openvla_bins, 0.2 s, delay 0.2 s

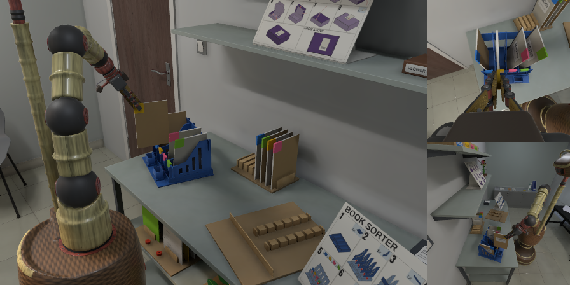R -341 -163 1698, 48 67 56, 40 41 -82, 6. Base. Camera 917, -1 -90 -44

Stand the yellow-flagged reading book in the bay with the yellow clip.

140 126 132 128 129 127 0 128 128 128
